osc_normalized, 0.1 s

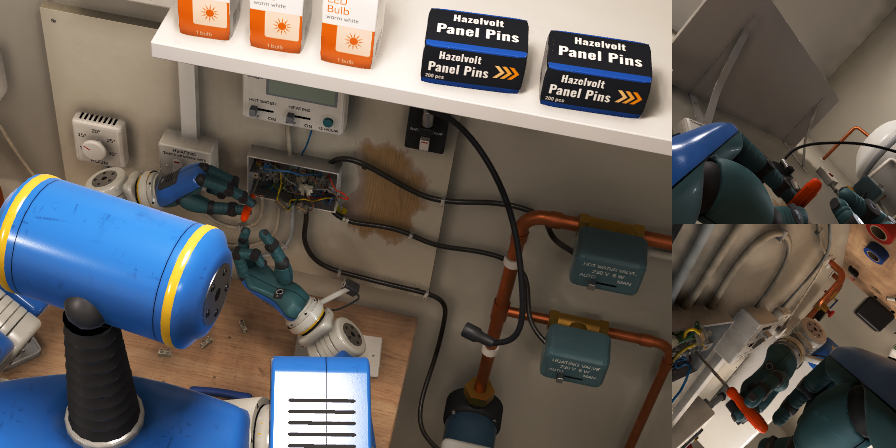R 578 -98 283, 14 23 96, 29 92 -27, 6, tips 15 32 125, 15 62 126, 7 44 74. L 616 -77 311, -9 -96 -28, 5 27 -96, 0, tips 16 -37 124, 17 -56 126, 7 -45 62. Camera -590 -215 1515, 70 0 -71, 6 -100 6

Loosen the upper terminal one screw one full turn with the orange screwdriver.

[0.016, 0.019, -0.007, 0.023, 0.050, 0.038, 0.88, 0.000, 0.000, 0.000, 0.000, 0.000, 0.000, 0.000, 0.000, 0.000, 0.000, 0.000, 0.000, 0.000, 0.000, 0.000, 1.00, 0.000, 0.000, 0.000, 0.000, 0.000, 0.000, 0.000, 0.000, 0.000]
